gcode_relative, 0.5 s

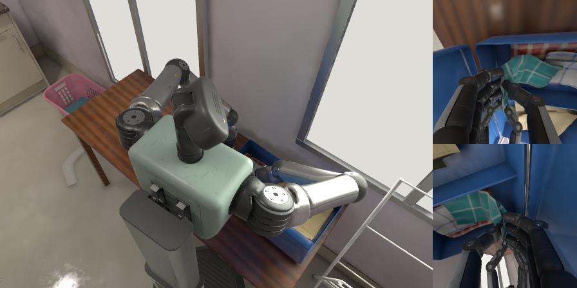R 354 11 135, -4 52 -86, -94 28 21, 0, tips 0 -10 146, 23 6 145, 0 7 149, -23 4 144. L 384 92 143, -25 -13 -96, 94 -28 -21, 0, tips 0 4 144, 23 -11 147, 0 -10 150, -23 -10 147. Base. Camera -304 -334 1452, 49 34 -80, 57 -82 0

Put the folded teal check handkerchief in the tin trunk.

T1 G91 G1 X19.1 Y-0.7 Z-11.3 A-2.4 B-1.8 C-5.8 S0.0
T2 G91 G1 X35.6 Y-4.6 Z-19.1 A-0.9 B-2.7 C-6.2 S0.0
